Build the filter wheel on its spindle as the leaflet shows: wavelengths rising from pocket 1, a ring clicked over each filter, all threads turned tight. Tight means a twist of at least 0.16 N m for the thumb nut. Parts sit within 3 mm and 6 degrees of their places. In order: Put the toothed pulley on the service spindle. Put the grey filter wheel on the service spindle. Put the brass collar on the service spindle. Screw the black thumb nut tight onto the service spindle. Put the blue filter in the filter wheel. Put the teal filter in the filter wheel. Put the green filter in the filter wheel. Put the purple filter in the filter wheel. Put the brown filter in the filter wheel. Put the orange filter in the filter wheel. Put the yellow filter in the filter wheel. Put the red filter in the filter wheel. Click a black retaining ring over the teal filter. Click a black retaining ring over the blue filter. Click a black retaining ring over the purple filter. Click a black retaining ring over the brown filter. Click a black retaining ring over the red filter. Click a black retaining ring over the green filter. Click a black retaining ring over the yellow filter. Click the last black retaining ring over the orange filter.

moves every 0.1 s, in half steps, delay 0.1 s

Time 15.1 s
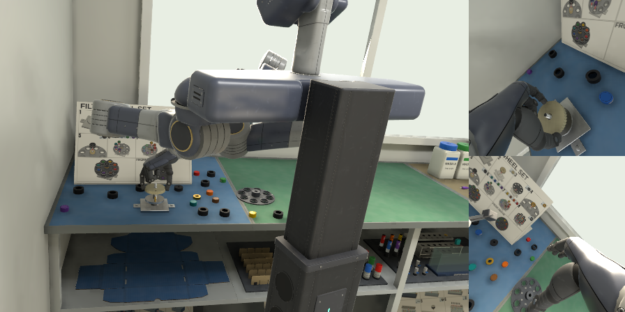C519 R515580582500600500453500588096t515488623i521606624m504606625r487607622l472604602e507571501 L451636553499600500599501513040t515491624i515417625m506455563r490457556l478458551e429568500

L502510498e503498505
L502506498
L502506498
L502508498
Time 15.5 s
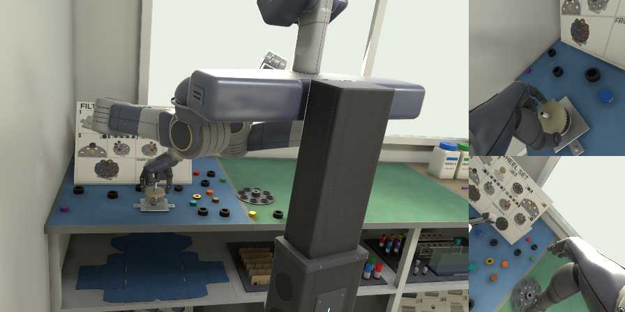C519 R515580582500600500453500588096t515488623i521606624m504606625r487607622l472604602e507571501 L451638553499600500599501513040t515491624i515417625m506455563r490457556l478458551e429568500

L502510498
L502512498
L502514500
L502512500
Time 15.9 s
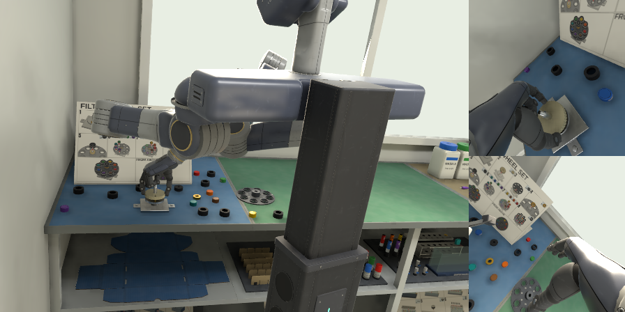C519 R515580582500600500453500588096t515488623i521606624m504606625r487607622l472604602e507571501 L450641553499600500599501513040t515491624i515417625m506455562r490457556l478458551e430569500

L502510500
L502510500500502500500
hold
hold
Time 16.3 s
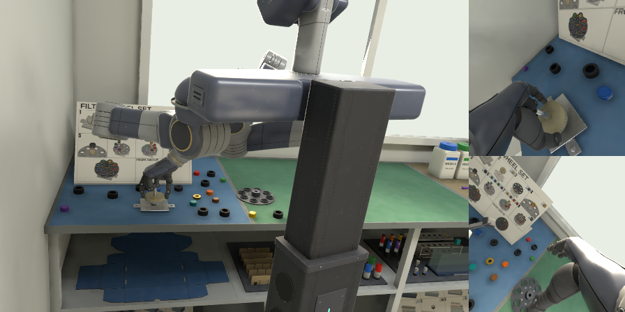C519 R515580582500600500453500588096t515488623i521606624m504606625r487607622l472604602e507571501 L451643553499600500599501512040t516491624i515417625m506455562r490457556l478458551e430570500

hold
R502502500
R501510506502496502500
R498522514501492504500e505528521
R499536522503488509500e511548534
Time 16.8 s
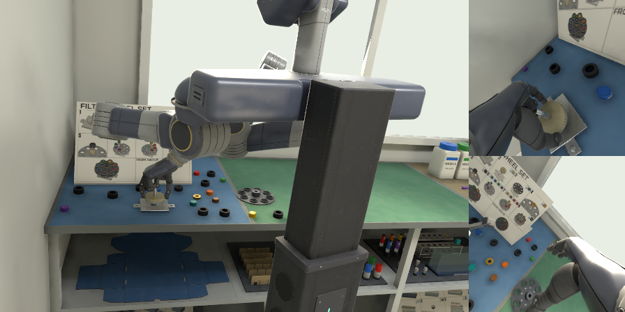C519 R515582583499600501451499587096t515488623i521606624m504606625r487607622l472604602e508574503 L451643553499600500599501512040t516491624i515417625m506455562r490457556l478458551e430570500

R501548531504486511500e515556535
R505550531506486511500e521558536
R510546528506488511500e523558534
R513538522506490511500e522548528
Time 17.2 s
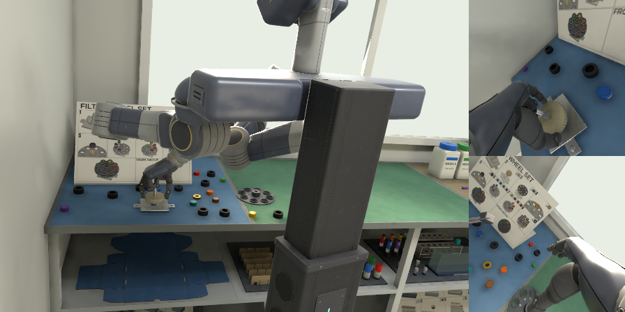C519 R514592589492600504443492582096t515488623i521606624m504606625r487607622l472604602e512586510 L451643553499600500599501512040t516491624i515417625m506455562r490457556l478458551e430570500

R512526514505492507500e517534519
R509514507e510518512
hold
R502500498500500502500
